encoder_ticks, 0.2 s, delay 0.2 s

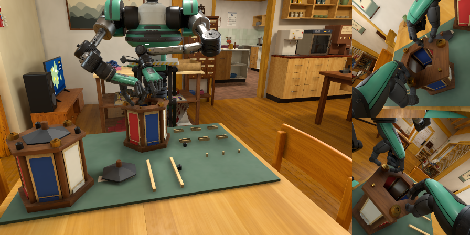R joints 50 21 -45 63 95 -81 -81, 502 -46 213, -4 24 -97, -20 95 25, 15, tips 15 32 124, 24 62 125, 6 62 125, -10 40 66, -21 39 60. L joints 66 19 -97 112 32 -107 123, 363 2 194, 0 1 -100, -86 -52 0, 19, tips 17 -23 107, 17 -71 108, 7 -44 75, -10 -40 66, -21 -39 59. Torso joints 371. Base. Camera 1404 95 468, -94 2 -34, 2 100 0
2613,2290,1538,2760,3124,1128,1132,15,15,32,124,24,62,125,6,62,125,-10,40,66,-21,39,60,2797,2260,944,3317,2410,826,3447,19,17,-23,107,17,-71,108,7,-44,75,-10,-40,66,-21,-39,59,371,0,0,2048

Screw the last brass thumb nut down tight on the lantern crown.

2609,2286,1537,2746,3124,1130,1121,26,15,21,126,24,62,126,6,62,125,-10,41,66,-21,39,60,2832,2296,906,3358,2391,908,3368,11,18,-28,107,18,-63,108,7,-44,74,-10,-40,66,-22,-39,59,370,0,0,2048
